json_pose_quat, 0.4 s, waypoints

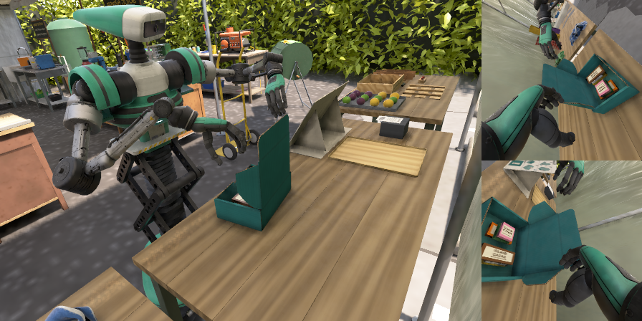R 526 -93 269, 52 -4 -85, 38 91 19, 56, tips 15 11 124, 21 82 125, 4 82 125, -13 83 122, -27 85 110. L 485 251 287, 42 -2 -90, -24 96 -14, 65, tips 15 -7 124, 21 -86 125, 4 -87 125, -13 -88 122, -27 -90 109. Base. Camera 1019 -613 618, -58 67 -46, 78 62 -9
{"right": {"position": [0.526, -0.093, 0.269], "rotation": [0.268, 0.213, 0.939, 0.041], "gripper": 0.056, "thumb": [0.015, 0.011, 0.124], "index": [0.021, 0.082, 0.125], "middle": [0.004, 0.082, 0.125], "ring": [-0.013, 0.083, 0.122], "little": [-0.027, 0.085, 0.110]}, "left": {"position": [0.485, 0.251, 0.287], "rotation": [0.214, -0.134, 0.967, -0.042], "gripper": 0.065, "thumb": [0.015, -0.007, 0.124], "index": [0.021, -0.086, 0.125], "middle": [0.004, -0.087, 0.125], "ring": [-0.013, -0.088, 0.122], "little": [-0.027, -0.090, 0.109]}, "base": [0.000, 0.000, 0.000]}

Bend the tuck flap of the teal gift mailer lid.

{"right": {"position": [0.552, -0.078, 0.308], "rotation": [0.209, 0.382, 0.899, 0.053], "gripper": 0.055, "thumb": [0.015, 0.012, 0.124], "ring": [-0.013, 0.082, 0.122]}, "left": {"position": [0.514, 0.246, 0.287], "rotation": [0.066, -0.216, 0.969, -0.105], "gripper": 0.067, "thumb": [0.015, -0.006, 0.124], "index": [0.021, -0.088, 0.125], "middle": [0.004, -0.088, 0.125], "little": [-0.027, -0.091, 0.108]}}
